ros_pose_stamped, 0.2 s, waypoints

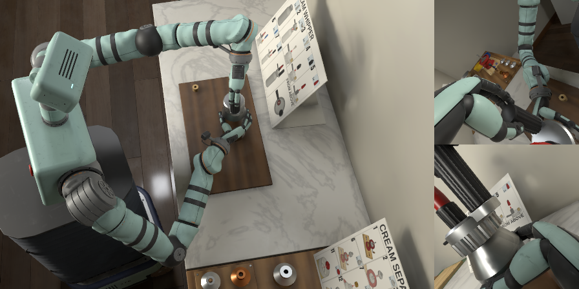R 577 -35 133, 31 95 -9, 95 -31 0, 74, tips 13 -4 105, 18 84 106, 4 83 106. L 566 -67 279, -1 -3 -100, 44 90 -3, 28, tips 13 -19 104, 20 -59 105, 6 -60 105. Base. Camera 235 -810 1469, 16 45 -88, 92 -38 -3
right_pose: {position: {x: 0.5769, y: -0.0350, z: 0.1332}, orientation: {x: -0.599, y: -0.430, z: -0.547, w: 0.397}}
right_gripper: {position: 0.0742}
right_thumb: {thumb_x: 0.0127, thumb_y: -0.0035, thumb_z: 0.1046}
right_index: {index_x: 0.0177, index_y: 0.0836, index_z: 0.1055}
right_middle: {middle_x: 0.0039, middle_y: 0.0829, middle_z: 0.1060}
left_pose: {position: {x: 0.5659, y: -0.0674, z: 0.2792}, orientation: {x: -0.228, y: -0.974, z: 0.016, w: 0.002}}
left_gripper: {position: 0.0280}
left_thumb: {thumb_x: 0.0131, thumb_y: -0.0189, thumb_z: 0.1044}
left_index: {index_x: 0.0202, index_y: -0.0593, index_z: 0.1053}
left_middle: {middle_x: 0.0057, middle_y: -0.0596, middle_z: 0.1052}
base: {forward: 0.0000, left: 0.0000, turn_left: 0.000}

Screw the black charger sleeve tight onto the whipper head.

right_pose: {position: {x: 0.5770, y: -0.0352, z: 0.1332}, orientation: {x: -0.597, y: -0.435, z: -0.544, w: 0.397}}
right_gripper: {position: 0.0593}
right_thumb: {thumb_x: 0.0143, thumb_y: 0.0374, thumb_z: 0.1016}
right_index: {index_x: 0.0175, index_y: 0.0593, index_z: 0.1076}
right_middle: {middle_x: 0.0038, middle_y: 0.0675, middle_z: 0.1055}
left_pose: {position: {x: 0.5660, y: -0.0668, z: 0.2787}, orientation: {x: -0.151, y: -0.988, z: 0.012, w: 0.003}}
left_gripper: {position: 0.0344}
left_thumb: {thumb_x: 0.0131, thumb_y: -0.0149, thumb_z: 0.1044}
left_index: {index_x: 0.0202, index_y: -0.0633, index_z: 0.1053}
left_middle: {middle_x: 0.0057, middle_y: -0.0636, middle_z: 0.1052}
base: {forward: 0.0003, left: -0.0006, turn_left: 0.000}
